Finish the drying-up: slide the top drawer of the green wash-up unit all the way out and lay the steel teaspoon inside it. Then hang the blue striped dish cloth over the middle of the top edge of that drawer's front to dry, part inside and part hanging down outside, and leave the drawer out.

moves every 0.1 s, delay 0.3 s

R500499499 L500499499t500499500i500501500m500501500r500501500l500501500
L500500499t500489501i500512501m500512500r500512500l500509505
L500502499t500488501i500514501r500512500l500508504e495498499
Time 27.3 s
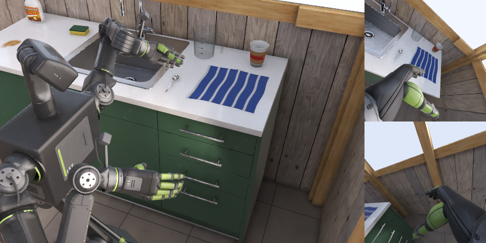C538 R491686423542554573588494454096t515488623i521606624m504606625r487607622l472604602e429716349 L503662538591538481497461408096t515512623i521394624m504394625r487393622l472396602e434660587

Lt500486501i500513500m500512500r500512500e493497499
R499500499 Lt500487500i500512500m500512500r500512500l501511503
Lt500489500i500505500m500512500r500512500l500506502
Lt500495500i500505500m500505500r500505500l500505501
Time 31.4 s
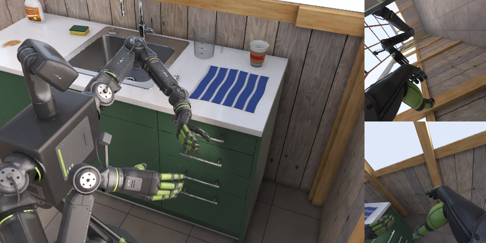C538 R492686423542554573588494454096t515488623i521606624m504606625r487607622l472604602e429716349 L526717488581526447554503584055t515488624i521418625m504418625r488417622l473415609e455681587

L523517513508478512500
L515519514511481513500
L508521515513485514500e516508492
L500524516515488515500e516504492
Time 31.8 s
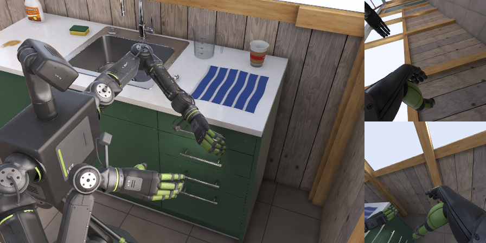C538 R492686423542554573588494454096t515488623i521606624m504606625r487607622l472604602e429716349 L543726496589543484514507599055t515488624i521418625m504418625r488417622l473415609e461687585

L494523517517490516500e515503492
L488522518518492516500e514502492
L484519518519494516500
L482516518519496516500
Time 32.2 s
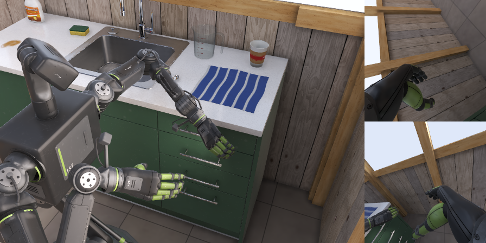C538 R492686423542554573588494454096t515488623i521606624m504606625r487607622l472604602e429716349 L547737504578561515490489599055t515488624i521418625m504418625r488417622l473415609e468691582

L480513518518498516500
L480508518518499515500e511498493
L480504518517500514500e510496493
L480501516516501514500e509497494
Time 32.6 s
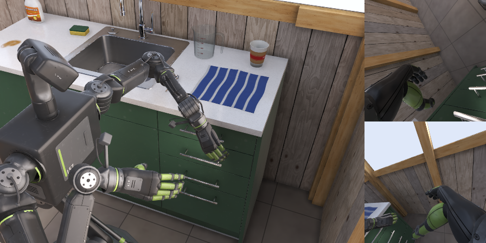C538 R492686423542554573588494454096t515488623i521606624m504606625r487607622l472604602e429716349 L540747513558571540488459591055t515488624i521418625m504418625r488417622l473415609e473692578

L481499515515501513500e509496494
L483496513513501512500
L485495512512501511500
L486494511510502509500
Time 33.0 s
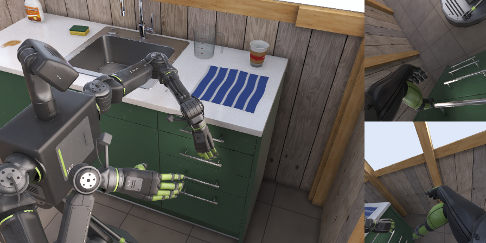C538 R492686423542554573588494454096t515488623i521606624m504606625r487607622l472604602e429716349 L531750521542570557500437577055t515488624i521418625m504418625r488417622l473415609e477691576

L488494509509502508500
L490494507507501507500
L493495505505501505500e504495497
L495496504504501503500
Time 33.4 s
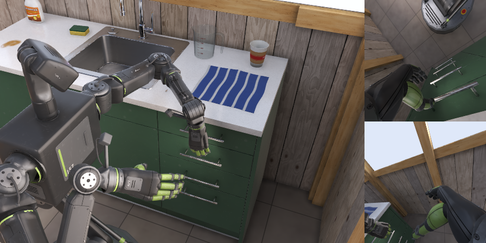C538 R492686423542554573588494454096t515488623i521606624m504606625r487607622l472604602e429716349 L524748527533565568514425565055t515488624i521418625m504418625r488417622l473415609e480690573

L496497502
L497498500501500501500
hold
hold
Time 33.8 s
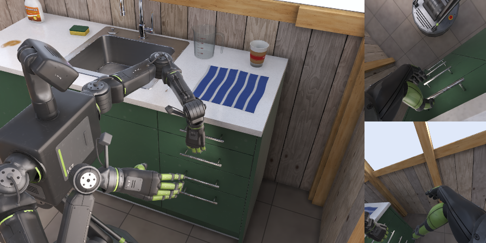C538 R492686423542554573588494454096t515488623i521606624m504606625r487607622l472604602e429716349 L520746530529562573521422558055t515488624i521418625m504418625r488417622l473415609e482689572

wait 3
L498499500
hold
hold
L499498500
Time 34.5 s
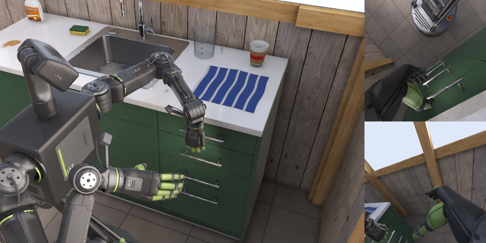C538 R492686423542554573588494454096t515488623i521606624m504606625r487607622l472604602e429716349 L520746530528562574522421558055t515488624i521418625m504418625r488417622l473415609e482689572

hold
R499499499 L499499500t500495500i500505500m500505500r500505500l500506500
R499499495500501500500 L500501503
R499499488500503500500 L502504506t500495500i500505500m500505500r500505500l500506500
R500499478500506500500 L505509511t500496500i500505500m500505500r500505500l500506500
R500499468500509500500 L507513517t500496500i500505500m500505500r500505500l500506500
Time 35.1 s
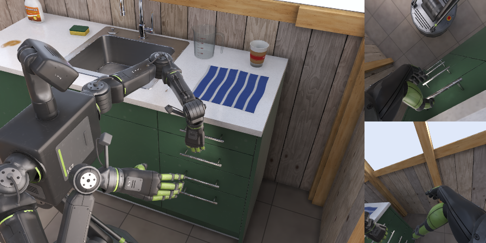C538 R492686422542555573588494453096t515488623i521606624m504606625r487607622l472604602e429716349 L520746531528562574522421558049t515485625i521422625m504421625r488421622l473420609e481689573

R500499460500512500500 L507514519t500496500i500505500m500505500r500505500l500506500
R499499454500513500500 L507514517t500496500i500505500m500505500r500505500l500505500
R497499452500513499500 L506512515t500496500i500505500m500505500r500505500l500505500
R495499452500513499500e468500489 L505510513t500495500i500505500m500505500r500505500l500505500
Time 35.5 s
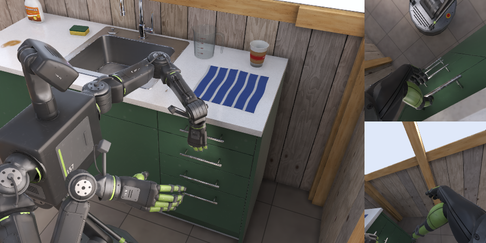C538 R493686412549555568583495444096t515488623i521606624m504606625r487607622l472604602e424716346 L523751536528562574522421557039t515481625i521427625m504427625r488426622l473426609e479690574

R492499452500514500500e470499491 L504509512t500495500i500505500m500505500r500505500l500505500
R490499453500514500500 L504509512t500495500i500505500m500505500r500505500l500505500
R488499454500513500500 L503507509t500495500i500505500m500505500r500505500l500505500
R487499455500513500500 L501504506500501500500t500495500i500506500m500505500r500505500l500505500
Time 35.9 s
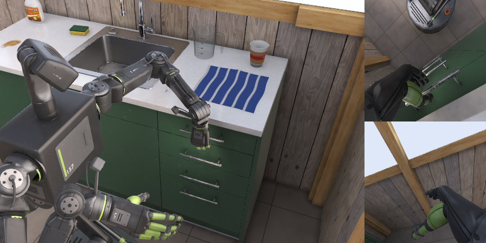C538 R492686388564554555568494427096t515488623i521606624m504606625r487607622l472604602e407715339 L526757544528561574522421557027t515475625i521434626m504433625r488433622l473434609e476691576

R486499459500512500500 L500501502t500495500i500506500m500505500r500505500l500504500
R487499466500510500500 Lt500495500i500506500m500505500r500505500l500505500
R491499476500507500500e482498499 Lt500495500i500506500m500506500r500505500l500505500
R494499485500504500500 Lt500494500i500506500m500506500r500506500l500505500
